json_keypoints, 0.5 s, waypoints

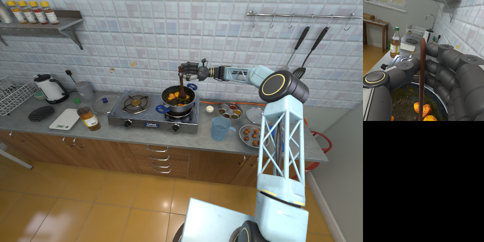R 847 457 373, -20 98 -3, 96 21 18, 1, tips 0 -15 175, 30 8 177, 0 9 177, -30 10 178. Base. Head 16 48. Camera 17 225 846, 65 18 -74, 27 -96 0
{"arm": {"points": [871.5, 339.6, 376.6, 836.7, 454.8, 371.1, 857.2, 459.2, 374.9], "thumb": [0.0, -15.5, 175.0], "index": [30.3, 8.4, 177.5], "middle": [0.0, 9.2, 177.2], "ring": [-30.3, 9.9, 177.9]}, "base": [0.0, 0.0, 0.000], "head": [0.275, 0.832]}

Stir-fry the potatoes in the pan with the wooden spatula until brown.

{"arm": {"points": [804.1, 305.7, 381.0, 774.0, 422.2, 376.3, 793.6, 425.6, 378.1], "thumb": [0.0, 10.6, 162.2], "index": [30.3, -6.7, 170.5], "middle": [0.0, -9.3, 167.6], "ring": [-30.3, -4.9, 170.9]}}
